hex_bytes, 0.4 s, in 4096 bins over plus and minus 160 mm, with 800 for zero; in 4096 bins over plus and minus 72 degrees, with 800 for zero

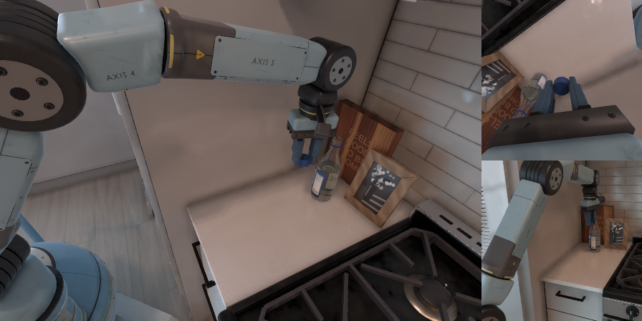R 158 370 469, 0 100 0, -99 0 -11, 30. Camera 1494, 1 63 78, 100 -1 0

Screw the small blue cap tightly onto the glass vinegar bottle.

6714D665F8027FF31FFFF
